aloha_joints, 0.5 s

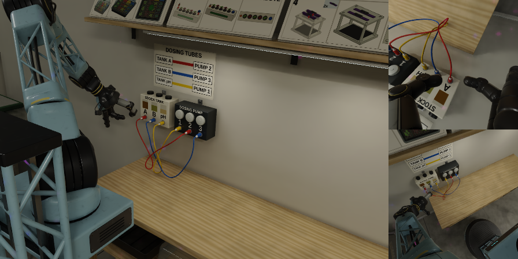R joints -64 44 -27 95 -38 41 -22, 719 409 1077, 58 -36 -73, 3 91 -42, 44, tips 0 -35 158, 30 123 159, 0 32 161, -30 124 158. Torso joints 585. Base. Camera -405 -651 1632, 79 49 -37, 54 -84 5
[-1.126, 0.760, -0.472, 1.658, -0.662, 0.713, -0.386, 0.29, 0.000, -0.035, 0.158, 0.030, 0.123, 0.159, 0.000, 0.032, 0.161, -0.030, 0.124, 0.158, 0.585, 0.000, 0.000, 0.000]

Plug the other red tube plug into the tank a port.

[-1.299, 0.605, -0.518, 1.855, -0.669, 0.703, -0.256, 0.29, 0.000, -0.035, 0.158, 0.030, 0.124, 0.158, 0.000, 0.033, 0.161, -0.030, 0.124, 0.157, 0.586, 0.000, 0.000, 0.000]
